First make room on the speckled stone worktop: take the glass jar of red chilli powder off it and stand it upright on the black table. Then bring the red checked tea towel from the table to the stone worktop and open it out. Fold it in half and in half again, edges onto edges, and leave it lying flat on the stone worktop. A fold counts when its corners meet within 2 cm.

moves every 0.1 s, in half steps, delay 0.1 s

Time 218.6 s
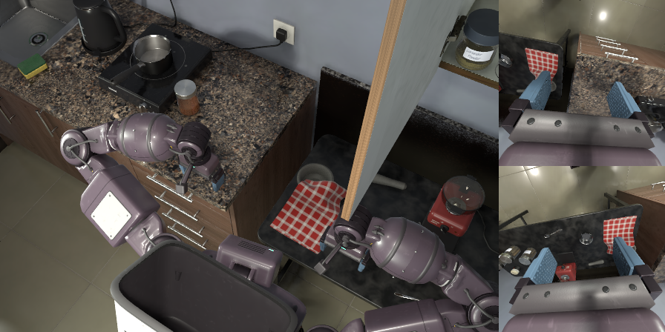C558 R548807374500600500416500554094e619785334 L456803431500600500416500554094e375785448

hold
L492506527502494499500
L483514569508486498500
L475518596510482497500
L472518604512482498500
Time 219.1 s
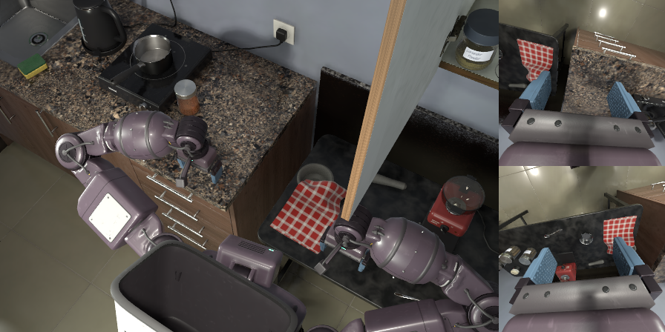C558 R548807374500600500416500554094e619785333 L453806444501600504412500547094e370787444

L472518604512480498500
L472520604512480498500
L473520606512480498500
L473520606512480498500
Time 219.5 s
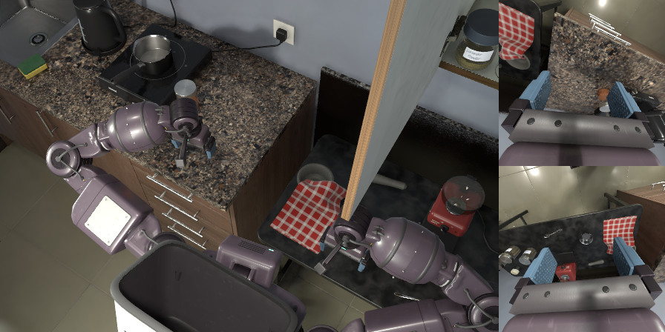C558 R548807374500600500416500554094e619785333 L447810466502599512406498533094e366789440

L472518604511480496500
L472518604511480496500
L473520606514480497500
L475520605514482497500
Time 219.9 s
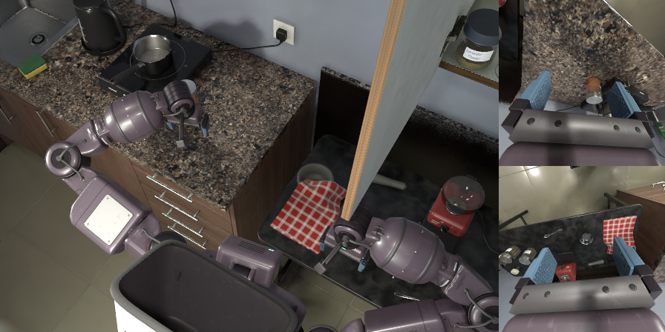C558 R548806374500600500416500554094e619785333 L441814489502598521402498519094e365790440

L475520605512480498500
L472518604512480498500
L472520604512480498500
L475520605512480498500
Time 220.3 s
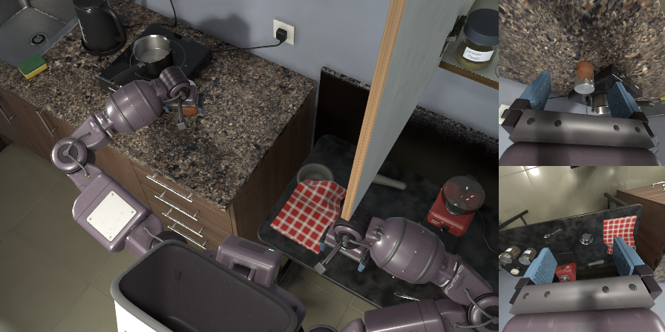C558 R548807374500600500416500554094e619785333 L435818511500596529400499504094e368791444

L479524600510484497500
L485528594508490498500e530508527
L491532587
L497534582
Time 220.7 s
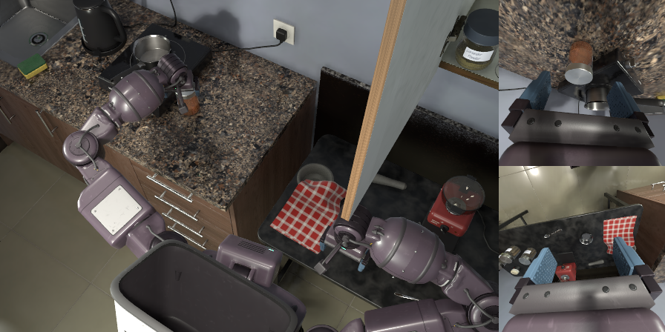C558 R548806374500600500416500554094e619785333 L431824531498594534400500496094e375793451

L499530560
L502514529
hold
L502498499
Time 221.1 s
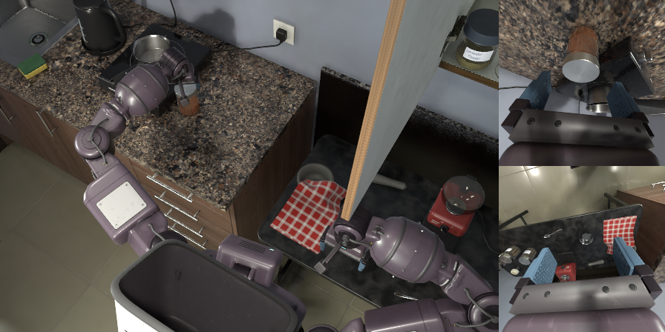C558 R548806374500600500416500554094e619785333 L431828539498594534400500496094e379795455

hold
L502520508
L500542516
L498558522
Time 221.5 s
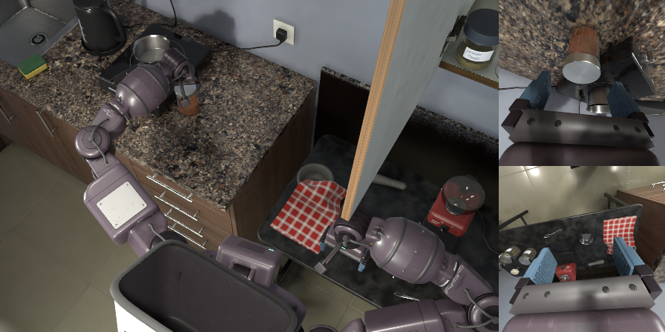C558 R548807374500600500416500554094e619785333 L431832540498594534400500496094e380796455

L496566523
L498562522502500499500
L499552519502500499460
L500544516500500500460
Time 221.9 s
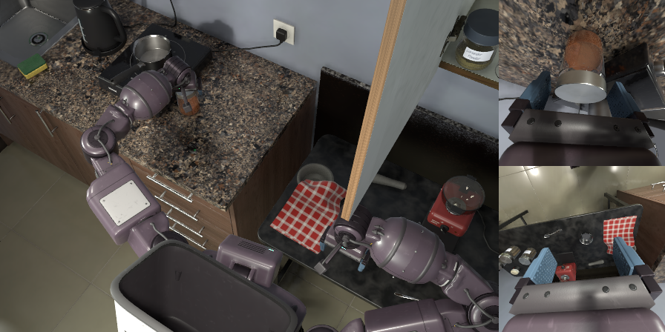C558 R548807374500600500416500554094e619785333 L431845545499594534400500496094e381800458

L500538513500500500460
L500526509
L499510503500500500460
L498502501500500500460
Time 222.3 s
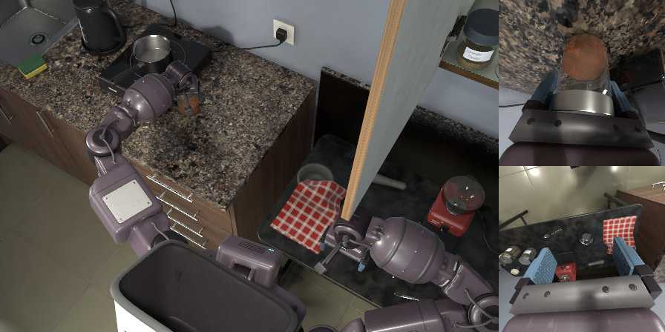C558 R548807374500600500416500554094e619785333 L431851547499594534400500496075e383802459

L500502500500500500490
L500502500500500500490
L500502500500500500490
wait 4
L502470499
L512442498
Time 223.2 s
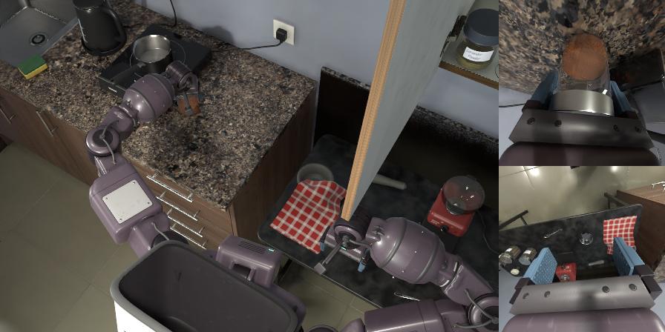C558 R548807374500600500416500554094e619786334 L431849547498594534400500496075e383802459

L543442490502506499500
L575468479500514500500e526490513
L597492477500516500500e537496521
L606502477500518500500e540504524
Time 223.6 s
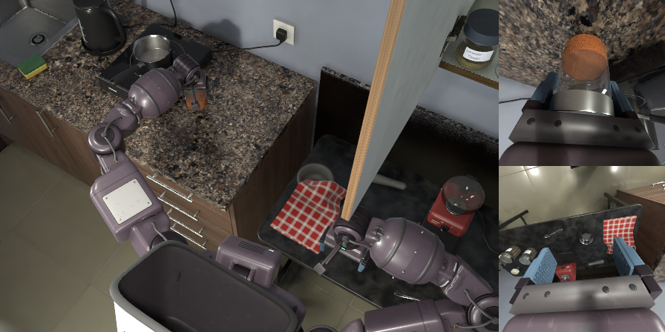C558 R548807374500600500416500554094e619785334 L445842544501594534400500503075e388800461

L608502473500518500500e545506523
L607500471500518500500
L610502472500520500500
L608504473500520500500
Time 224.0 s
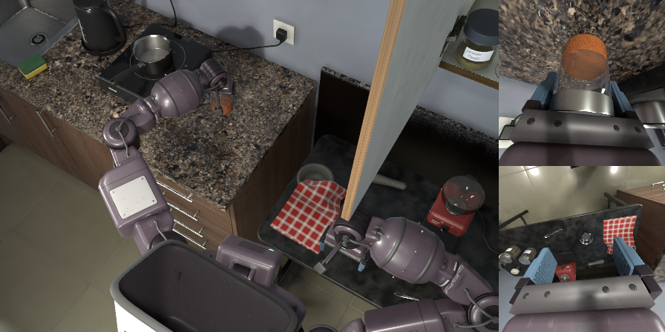C558 R548806374500600500416500554094e619785333 L468842538506594534402500518075e398802467

L609504475499518498500
L608502473499518498500
L608502473500518500500e571504518
L608502473500518500500e575502516
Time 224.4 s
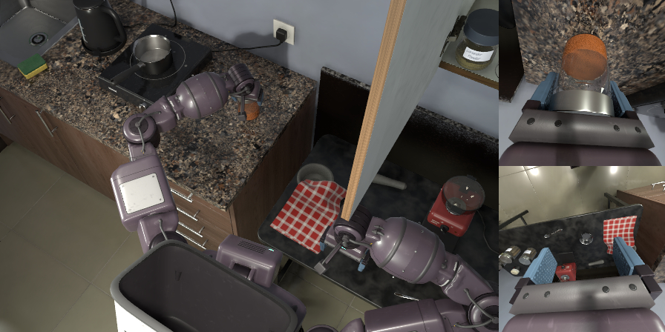C558 R548806374500600500416500554094e619785333 L492843532511594532405500531075e413804472

L608502473500518500500e578504514
L608504473500520500500
L608502473502518499500
L607502471502518499500
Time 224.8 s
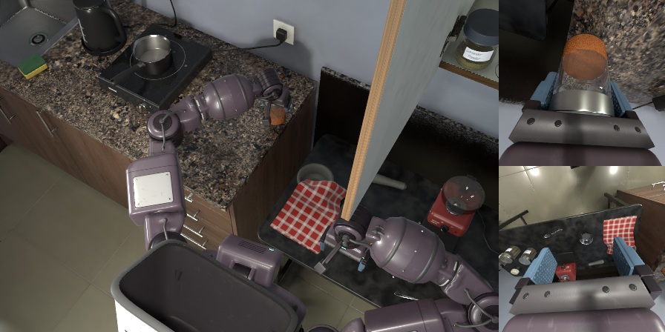C558 R548807374500600500416500554094e619785334 L516844526515594531410500544075e430805474

L608502473500518500500
L608502473500520500500
L608504473500518500500
L606504472500518500500
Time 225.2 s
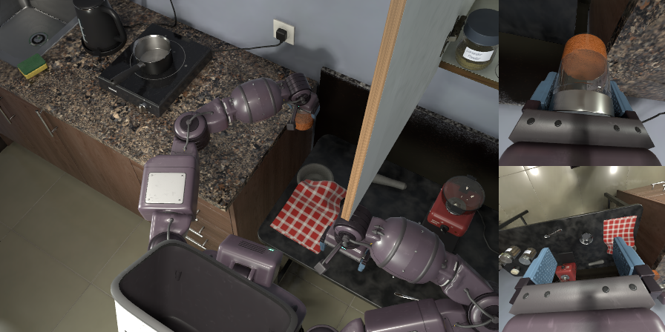C558 R548807374500600500416500554094e619785334 L539845521519594528417500556075e450807473

L598512474500518500500
L583524477502518499500
L568542483502514499500
L552556487500508500500
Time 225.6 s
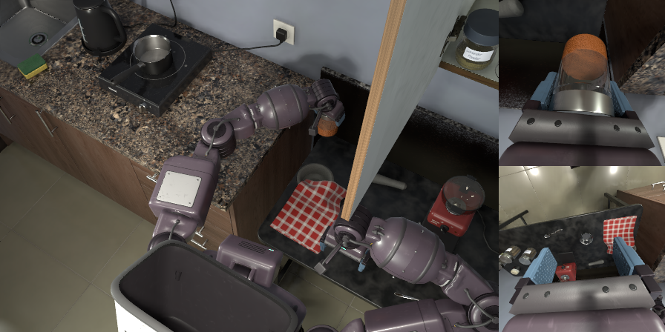C558 R548807374500600500416500554094e619785334 L558851516523594526425500566075e468811468

L536572492500504500500
L520586496
L508600498
L502606499
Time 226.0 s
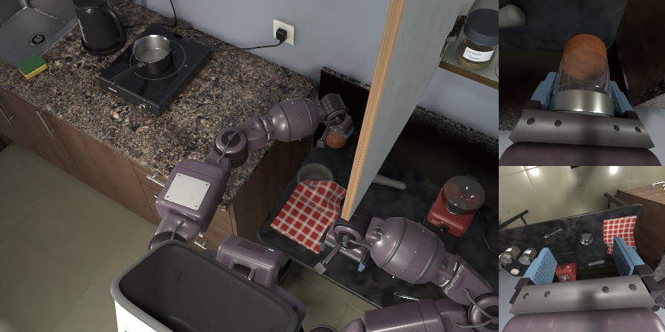C558 R548807374500600500416500554094e619785334 L563869514523594526426500567075e474821465

L500600500
L500588500
L499566498
L499544498
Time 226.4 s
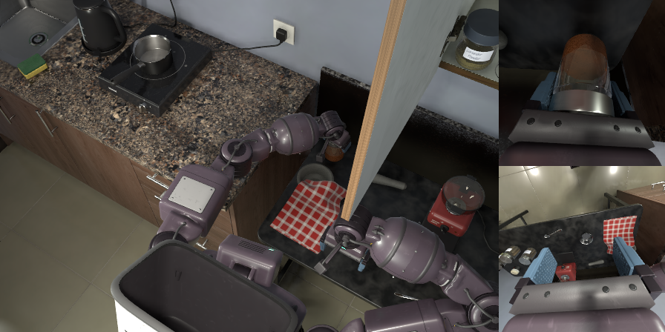C558 R548807374500600500416500554094e619786334 L564888514523594526426500567075e477831463

L499520498
hold
hold
hold
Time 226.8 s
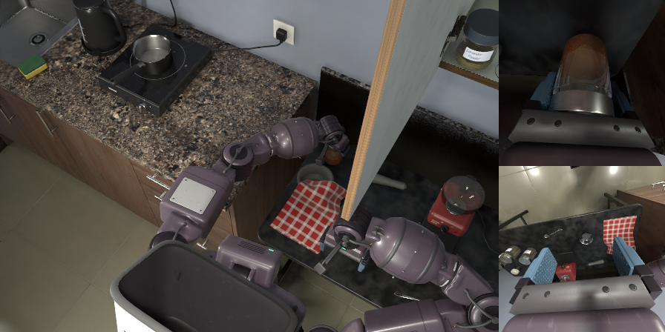C558 R548807374500600500416500554094e619785333 L564891514523594526426500567075e477832462

L500504500500500500519
hold
hold
hold
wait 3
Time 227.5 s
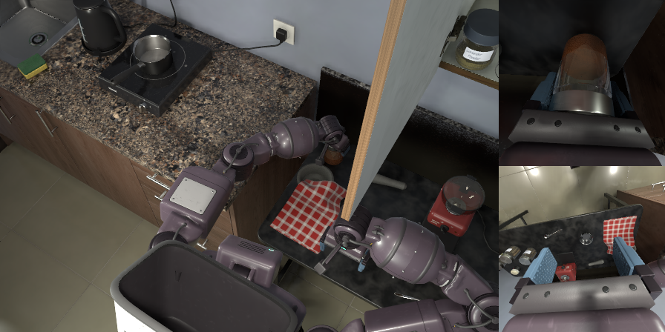C558 R548807374500600500416500554094e619786334 L563891514523594526426500567079e477832462

hold
hold
L501502502500500500500
hold
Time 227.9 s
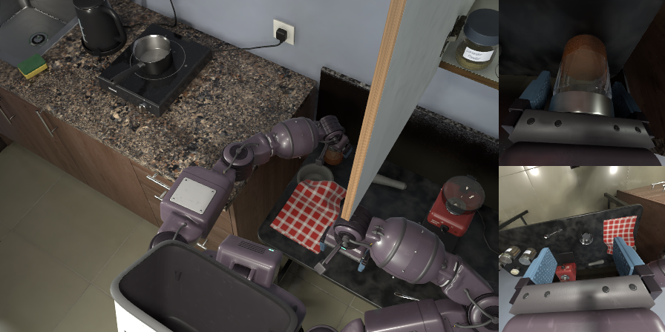C558 R548807374500600500416500554094e619786334 L563891514523594525426500567094e477832462

hold
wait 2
R498504505 L497496499
R485530531 L492472493
R470558557 L486444487
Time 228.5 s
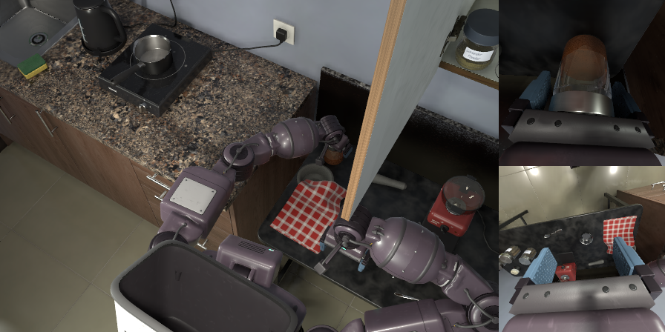C558 R547808375500600500416500555094e619787337 L563890514523594525426500567094e475831464

R464572572 L480426484
R464574572e481534586 L474422478
R462574573e477538583 L467416477504502495500
R462574573e472540579 L456414478510506490500
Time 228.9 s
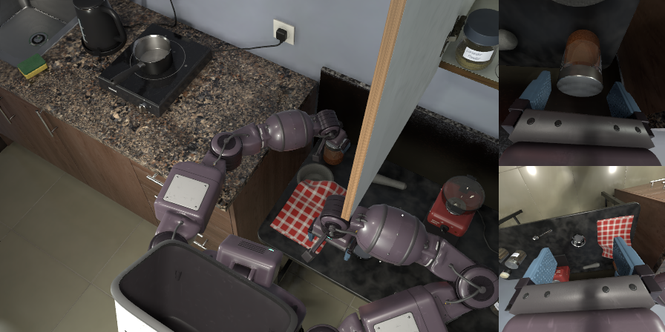C558 R540823390500600499416500554094e615794356 L559874510524594526426500567094e463821470

R463574575 L450412479511506487500
R463574575 L447414479511506487500
R463576575 L443422479512508489500
R463576575 L437428480511508487460
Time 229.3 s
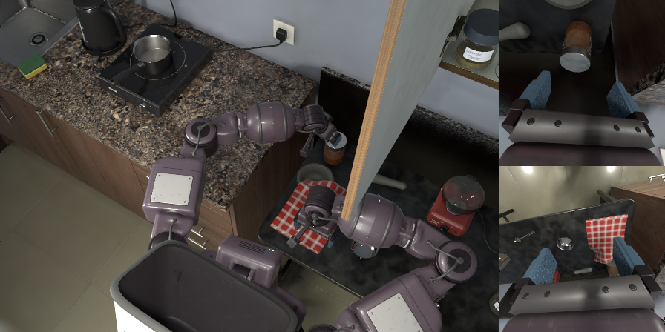C558 R532839406500600499416500554094e608805372 L548856505533588533429500571094e444811474

R466574571 L429434479512508484460
R468574567e463540550 L422442479515508481460e389470497
R471576564 L416452480516510480500e380474488
R473578560 L410460481516512480460
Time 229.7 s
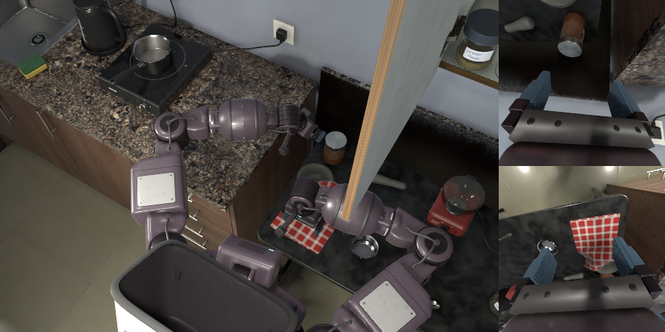C558 R525855421500600499416500554094e600814383 L532842501546579540434501575083e420805473

R479580553 L407464480516510480469
R483582548 L407466480516510480500
R485582544 L407464480516510480500
R486582542 L407462480515512478500
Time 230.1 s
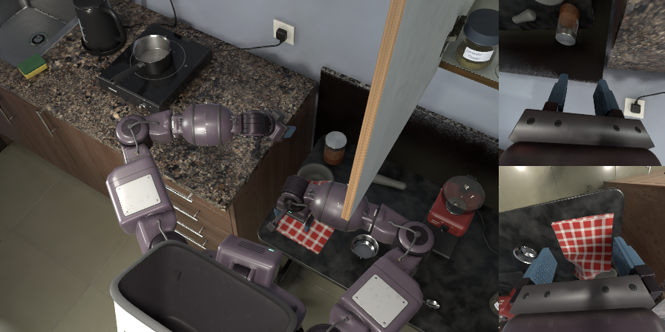C558 R520872432500600499416501554094e593825389 L512834496561566545440501580044e394802465

R487580539 L406462478514512479500
R490576535503498501500 L414466481513510482500
R494548522 L448480488509506488500
R498516508 L482494496
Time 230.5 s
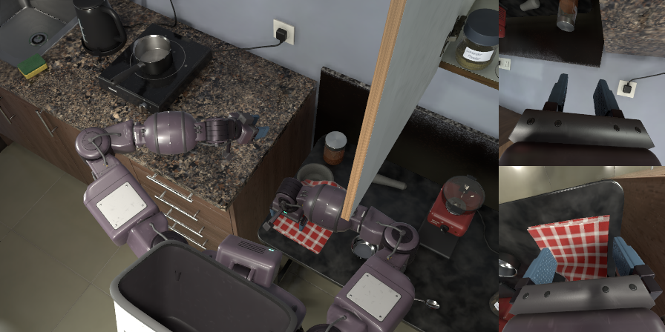C558 R518889440500600500416500554094e588833392 L493826492572551546446501584044e374796451

hold
R502502499 L501502502
hold
R500500500
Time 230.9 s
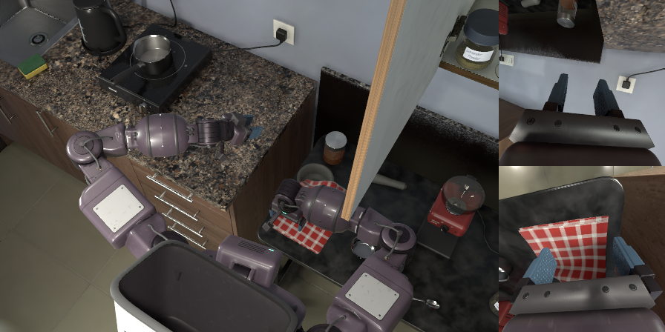C558 R517890440500600500415500553094e588833392 L492826492573550546446500584044e374796451

hold
L501500502
L501500502
hold
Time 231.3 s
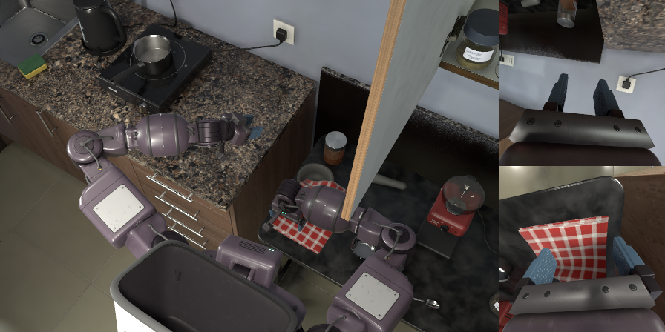C558 R517890440500600500416500554094e588833392 L493826492573550546446500584044e374796451

hold
R504522500498504501500
R508544498498506501500
R510556497499506498500
R508552498500506500500
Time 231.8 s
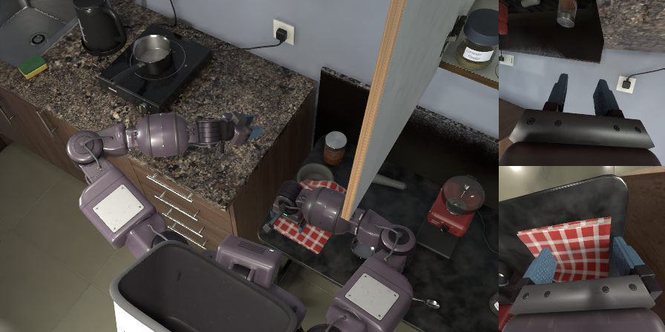C558 R519896440500600499417500556094e587837391 L493826492573550546446501584044e374796451

R505544497500504500500
R504536498500504500500
R500528500500502500500
R500520500
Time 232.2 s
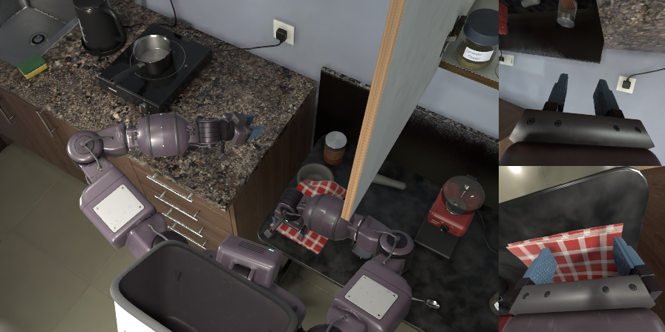C558 R520905439500600499419500559094e587842390 L493826492573550546446500584044e374796451

R500510500
hold
hold
hold
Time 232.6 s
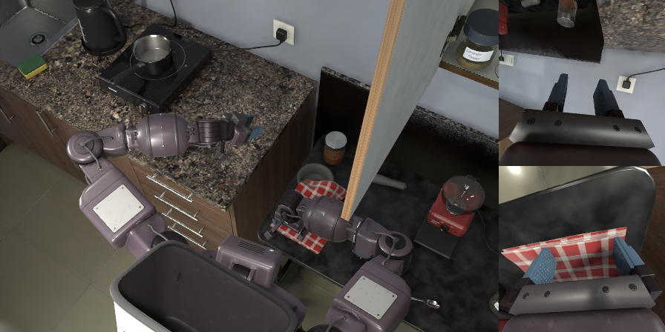C558 R520906439500600500419500559094e587843390 L492826492573550546446500584044e374796451

R505504497500500500490
R509504495500500500490
R511504492500500500490
R511504492500500500490
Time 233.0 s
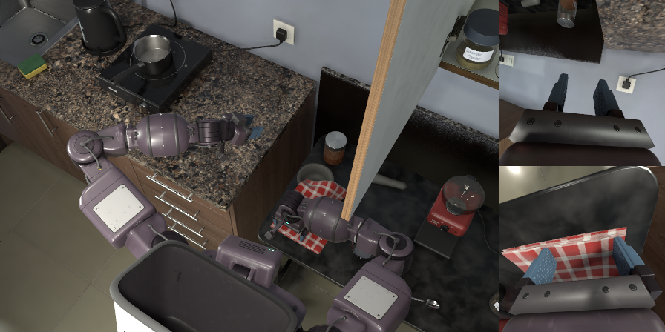C558 R521907439500600500419500559085e588843389 L492826492573550546446501584044e374796451

R511504492499500498490
R511504492499500498490
R511504492500500500490
R510504493500500500490
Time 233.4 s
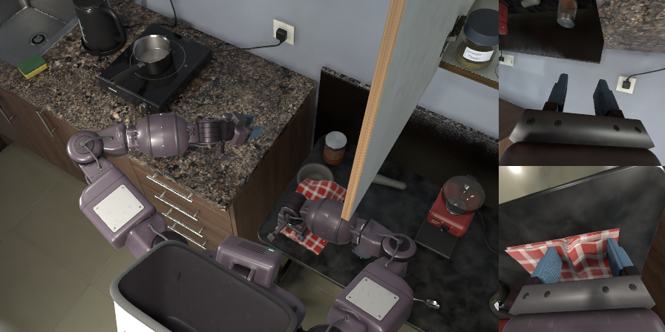C558 R523907437500600500419500558072e590842387 L492826492573550546446501584044e374796451

R510504493500500500490
R511504492498500501490
R511504492498500501490
R511504492499500498490
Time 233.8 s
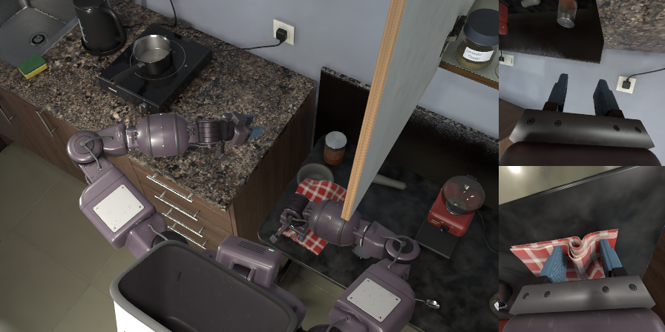C558 R525907436499600500419500558052e592842386 L492826492573550546446500584044e374796451

R511504492499500498490
R511504494500500500490
R507504496500500500490
R504504498500500500490
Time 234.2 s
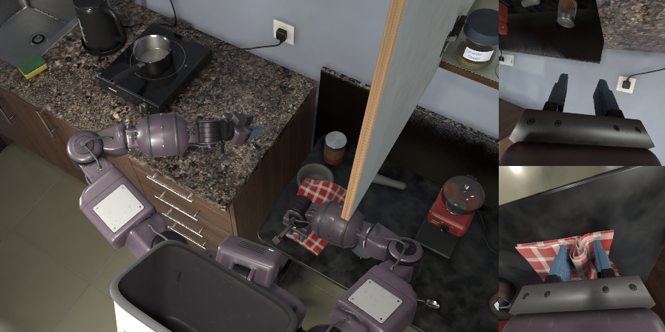C558 R527907435500600500419500558032e594842384 L493826492573550546446500584044e374796451

hold
R502504499499500498497
hold
hold
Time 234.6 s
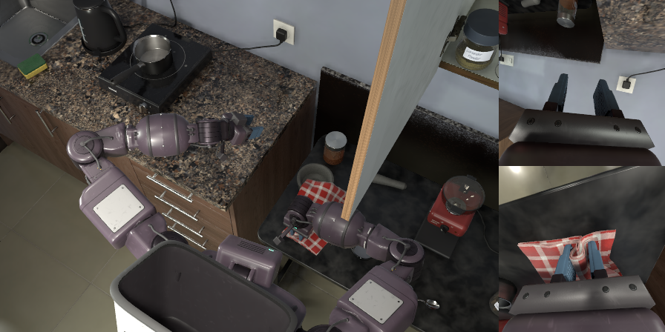C558 R527907434500600500419500558022e593842384 L493826492573550546446500584044e374796451

hold
hold
hold
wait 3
R502490499500500500490
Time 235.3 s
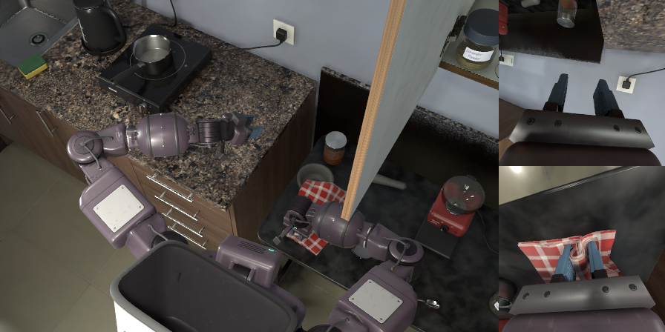C558 R527907434500600500419500558022e593842384 L492826492573550546446500584044e374796451

R502478499500500500490
R500480500500500500490
R499492498500500500490
R500500500500500500493
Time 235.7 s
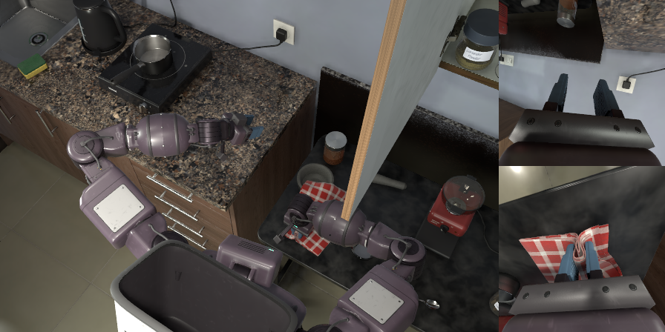C558 R527903434500600500419500558014e594840384 L492826492573550546446500584044e374796451

R500502500500500500493
R500500500500500500493
hold
hold
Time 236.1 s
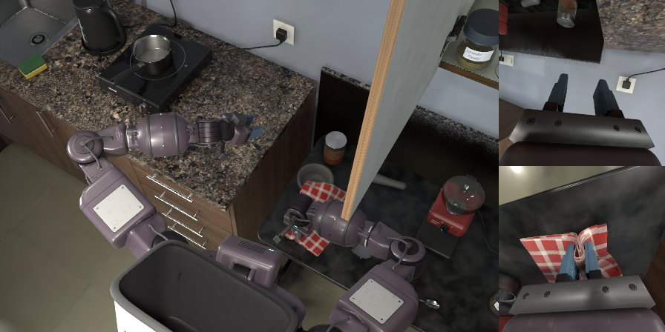C558 R527903434500600500419500558013e594840384 L492826492573550546446500584044e374796451

hold
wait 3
R501478502
R502456504
R503444505
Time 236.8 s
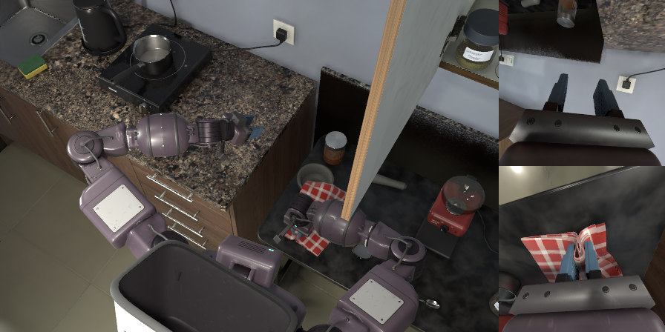C558 R527900435500600500419500558013e595837385 L493826492573550546446501584044e374796451

R503446505
R504448507
R503452505
R501470502
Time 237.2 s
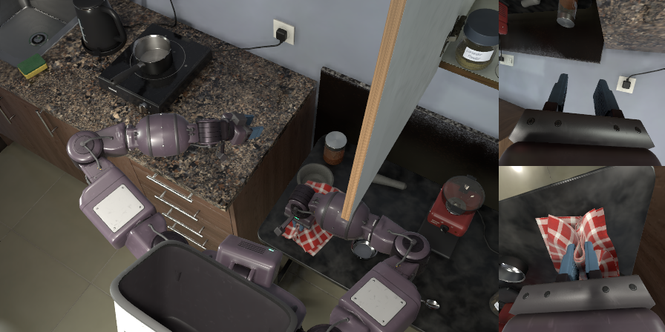C558 R528889436500600500419500558013e596831385 L493826492573550546446501584044e374796451

R501488502
hold
hold
hold
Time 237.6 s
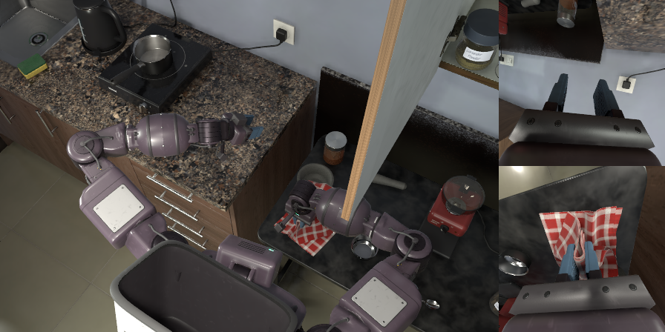C558 R528886436500600500419500558013e596830385 L493826492573550546446501584044e374796451

hold
hold
hold
R526482515
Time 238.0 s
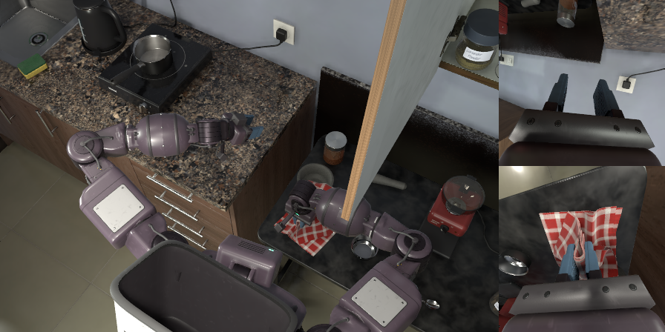C558 R528886436500600500419500558013e596830385 L493826492573550546446500584044e374796451

R554464532
R568462538
R567476534
R570494532500498500500
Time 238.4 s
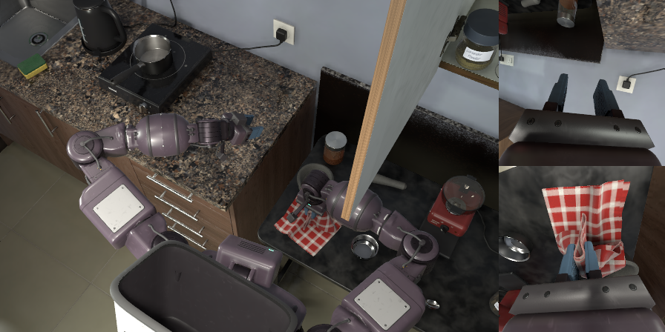C558 R541879443500600500419500558013e600826382 L492826492573550546446500584044e374796451

R574514531
R574528528
R573532529
R574534528
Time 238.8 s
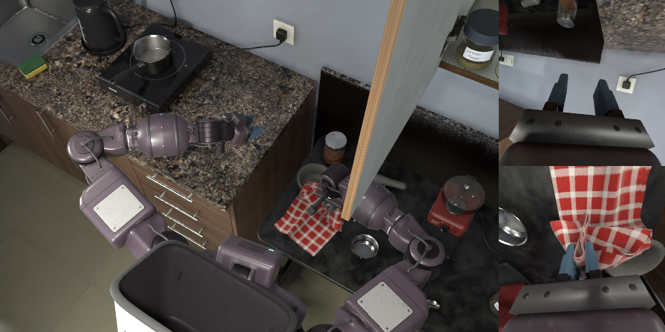C558 R557884449500600499418500558013e603828378 L493826492573550546446501584044e374796451

R574534528500500500529
R572534527
R563530523
R537518514
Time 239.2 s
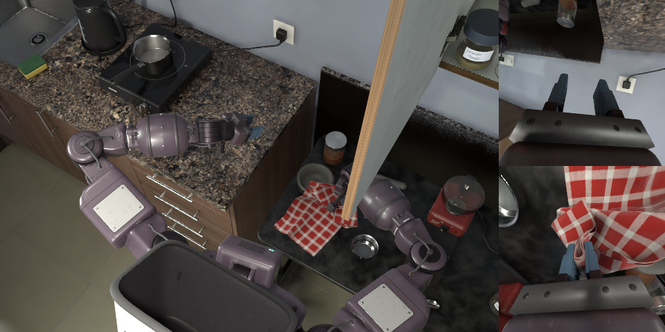C558 R572891455500600499418500558024e604831377 L493826492573550546446500584044e374796451

hold
hold
R499498498
R496484497
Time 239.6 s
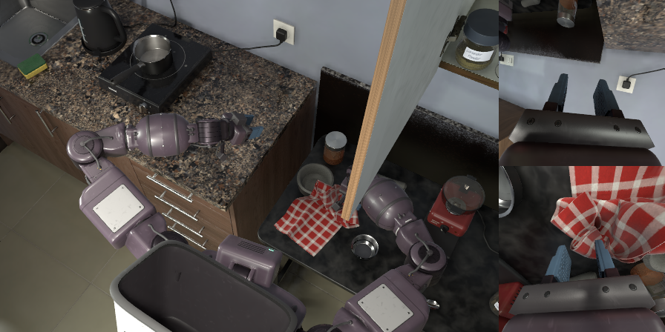C558 R574891455500600499418500558042e604831377 L493826492573550546446500584044e374796451

R490466494e508476498
R478444489e508464498
R468436483
R450448479
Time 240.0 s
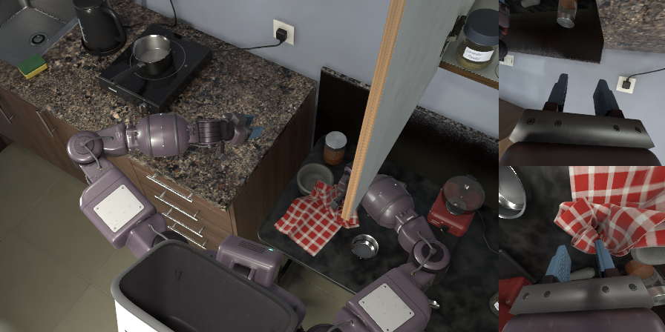C558 R569881453500600500418500558042e605825376 L493826492573550546446500584044e374796451

R429474475
R414494472
R404502470
R401506469
